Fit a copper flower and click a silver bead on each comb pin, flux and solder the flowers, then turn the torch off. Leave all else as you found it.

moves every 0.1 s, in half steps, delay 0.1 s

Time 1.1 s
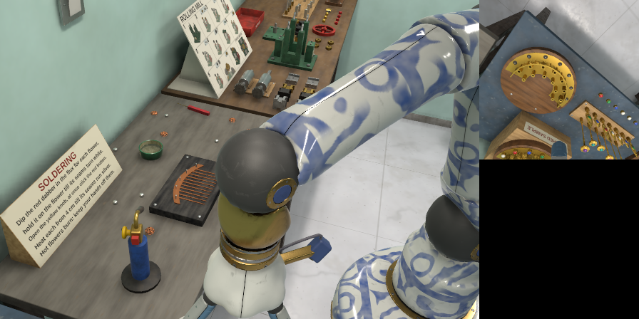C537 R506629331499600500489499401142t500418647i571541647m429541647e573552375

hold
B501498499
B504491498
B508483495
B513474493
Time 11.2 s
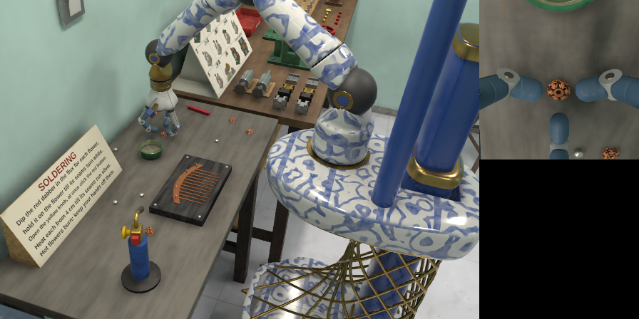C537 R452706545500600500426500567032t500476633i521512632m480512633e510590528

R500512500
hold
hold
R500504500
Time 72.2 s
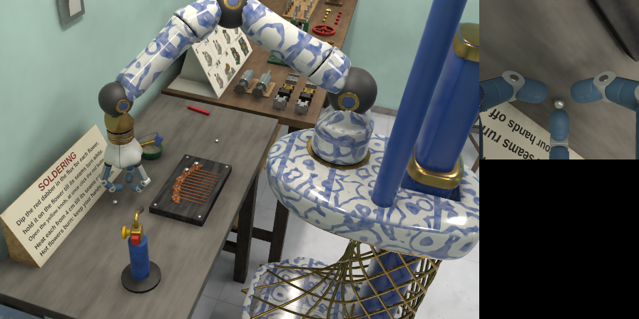C537 R436699469501600499503499400024t500480633i517510633m483510633e496598506

R466508481501498502500
hold
R497500500
hold
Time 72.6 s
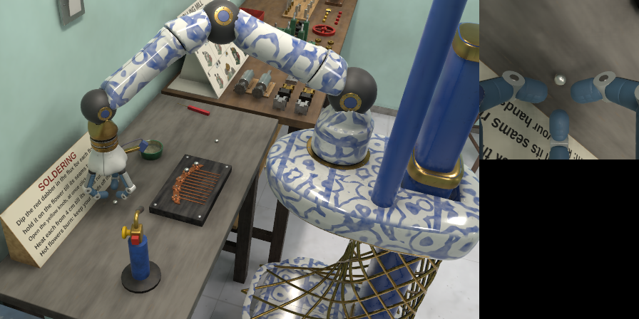C537 R431700467501600500504500400024t500480633i517510633m483510633e494602503

hold
R500512500
R503524500
R503530500
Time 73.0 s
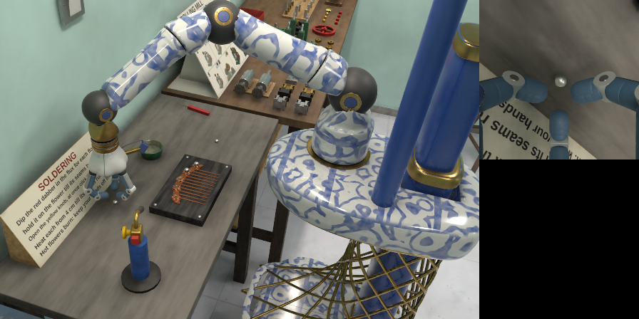C537 R431702467501600500504500400024t500480633i517510633m483510633e493603503

R502530499
R502524499
R502518499
R500510500
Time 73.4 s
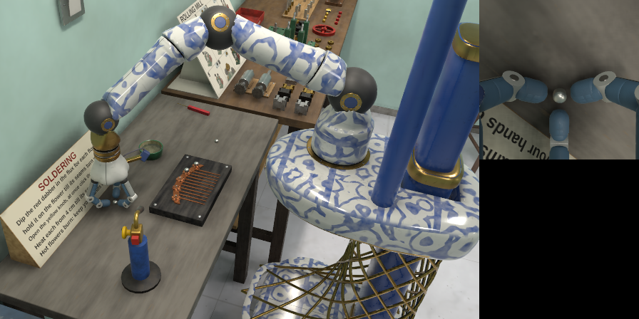C537 R432708467501600500504500400024t500480633i517510633m483510633e492605502

hold
hold
Rt500505500i496498500m504497500
hold
Rt500505500i496497500m504497500
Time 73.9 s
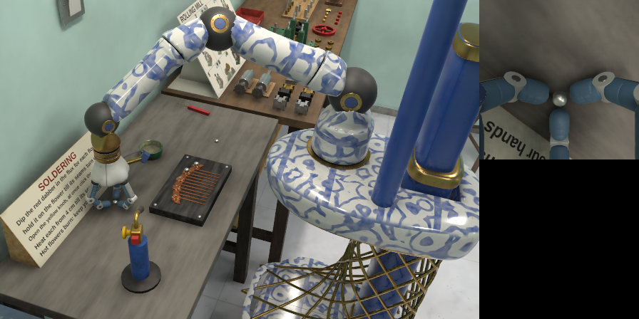C537 R431708467501600500504500400017t500484632i515509633m486508632e492606502

Rt500504500i496497500m504498500
Rt500504500i496498500m504498500
Rt500504500i496498500m504498500
Rt500499500i499500500m500500501
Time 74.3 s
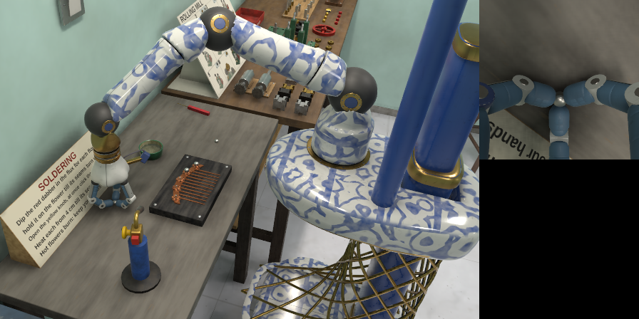C537 R432708467501600500504500400009t500488632i511506633m490506632e492606502

Rt500503497i495497496m505497496
Rt500507495i490494492m510494492
Rt500510493i487492489m513493489
R501494502t500509494m512493490e502500509
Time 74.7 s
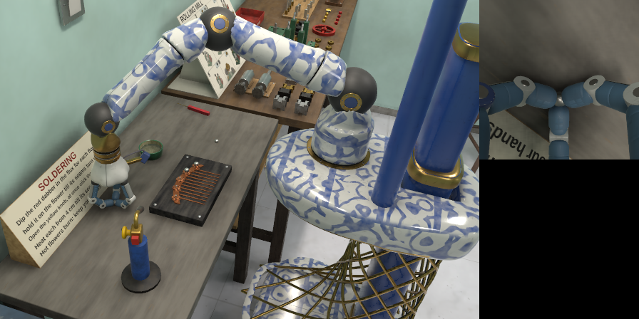C537 R432708467501600500504500400007t500489631i510506632m491505632e492606502

R503482500
R518474509498496501500
R545472520498492501500
R568472532500488500500
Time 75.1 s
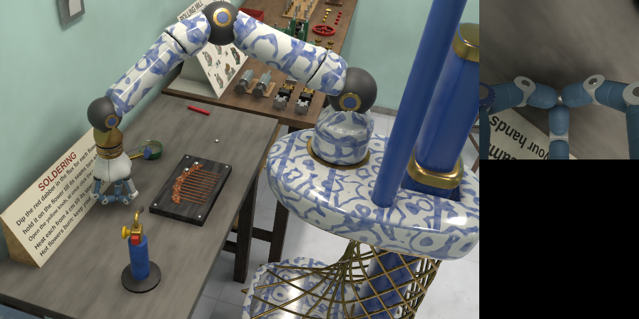C537 R434704468500600500506500400007t500489632i511505632m491505631e494603505

R581470539500486500500
R588472541500484500500
R588472541500484500500
R586472541500486497500
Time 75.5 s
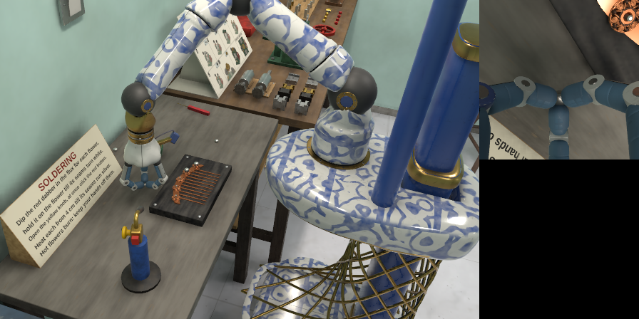C537 R454698477498600500518500402007t500489632i511505632m491505631e506585515

R581474539500486497500
R568480532499488498500
R550486523499490498500
R529490513
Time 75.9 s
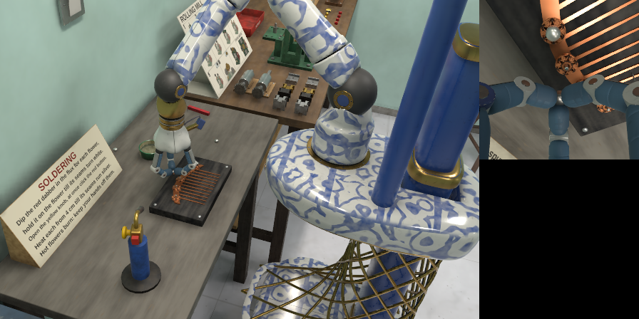C537 R468694484499600500527500404007t500489632i511505632m491505631e517576520

hold
hold
hold
R503512500i486494490
